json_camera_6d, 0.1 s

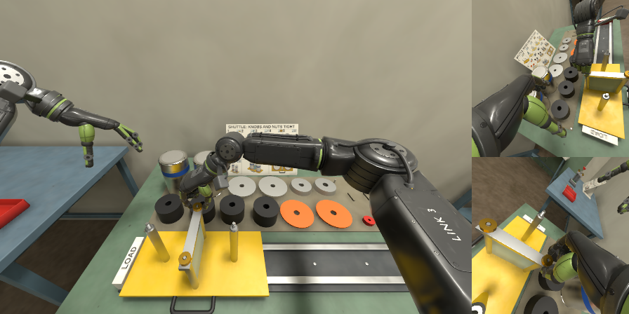R -117 146 477, -1 84 55, -100 -1 0, 18, tips 16 24 124, 15 69 126, 6 44 70, -10 42 62, -22 41 56. L -334 -5 437, 15 91 40, -77 36 -53, 96, tips 15 12 123, 21 -106 124, 4 -106 125, -13 -107 122, -28 -104 102. Base. Head 0 34. Camera 617, 0 -82 -57
{"right": {"position": [-0.117, 0.146, 0.477], "rotation": [0.000, 0.547, -0.837, -1.000, -0.007, -0.005], "gripper": 0.018, "thumb": [0.016, 0.024, 0.124], "index": [0.015, 0.069, 0.126], "middle": [0.006, 0.044, 0.070], "ring": [-0.010, 0.042, 0.062], "little": [-0.022, 0.041, 0.056]}, "left": {"position": [-0.334, -0.005, 0.437], "rotation": [0.622, 0.226, -0.750, -0.769, 0.358, -0.530], "gripper": 0.096, "thumb": [0.015, 0.012, 0.123], "index": [0.021, -0.106, 0.124], "middle": [0.004, -0.106, 0.125], "ring": [-0.013, -0.107, 0.122], "little": [-0.028, -0.104, 0.102]}, "base": [0.000, 0.000, 0.000], "head": [0.001, 0.600]}

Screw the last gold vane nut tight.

{"right": {"position": [-0.117, 0.146, 0.477], "rotation": [0.000, 0.548, -0.837, -1.000, -0.007, -0.004], "gripper": 0.014, "thumb": [0.001, 0.028, 0.124], "index": [0.029, 0.065, 0.126], "middle": [0.006, 0.044, 0.070], "ring": [-0.010, 0.042, 0.062], "little": [-0.021, 0.041, 0.056]}, "left": {"position": [-0.334, -0.005, 0.437], "rotation": [0.622, 0.226, -0.749, -0.769, 0.358, -0.530], "gripper": 0.096, "thumb": [0.015, 0.012, 0.123], "index": [0.021, -0.106, 0.124], "middle": [0.004, -0.106, 0.125], "ring": [-0.013, -0.107, 0.122], "little": [-0.028, -0.104, 0.102]}, "base": [0.000, 0.000, 0.000], "head": [0.003, 0.600]}
